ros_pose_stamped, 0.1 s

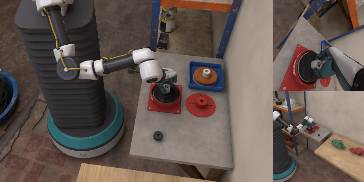R 489 -388 933, 26 -10 -96, 47 88 4, 24, tips 15 26 124, 25 66 125, 6 64 125, -10 43 56, -22 41 51. Base. Camera 319 -1198 1884, 3 64 -77, 100 -3 1
pose: {position: {x: 0.4889, y: -0.3881, z: 0.9334}, orientation: {x: 0.245, y: 0.959, z: -0.014, w: 0.141}}
gripper: {position: 0.0245}
thumb: {thumb_x: 0.0149, thumb_y: 0.0256, thumb_z: 0.1243}
index: {index_x: 0.0250, index_y: 0.0662, index_z: 0.1254}
middle: {middle_x: 0.0059, middle_y: 0.0640, middle_z: 0.1249}
ring: {ring_x: -0.0101, ring_y: 0.0430, ring_z: 0.0558}
little: {little_x: -0.0218, little_y: 0.0415, little_z: 0.0509}
base: {forward: 0.0000, left: 0.0000, turn_left: 0.000}

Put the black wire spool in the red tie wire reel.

pose: {position: {x: 0.4891, y: -0.3881, z: 0.9211}, orientation: {x: 0.245, y: 0.959, z: -0.015, w: 0.142}}
gripper: {position: 0.0096}
thumb: {thumb_x: 0.0192, thumb_y: 0.0635, thumb_z: 0.1078}
index: {index_x: 0.0211, index_y: 0.0459, index_z: 0.1181}
middle: {middle_x: 0.0054, middle_y: 0.0478, middle_z: 0.1175}
ring: {ring_x: -0.0102, ring_y: 0.0433, ring_z: 0.0556}
little: {little_x: -0.0213, little_y: 0.0411, little_z: 0.0513}
